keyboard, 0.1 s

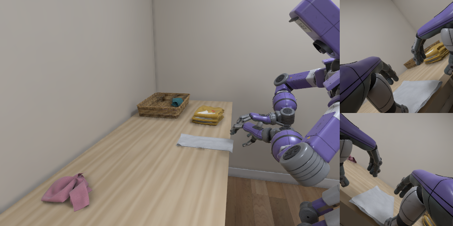R 374 456 1094, -66 74 9, -74 -67 10, 58, tips 15 10 125, 21 83 125, 4 83 125, -13 84 122. L 323 454 994, -45 74 49, 50 67 -55, 58, tips 15 -10 124, 21 -83 125, 4 -83 125, -13 -84 122. Base. Camera 1333, -1 30 95, 100 3 0

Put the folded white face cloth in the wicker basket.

B 1 -14 1.3
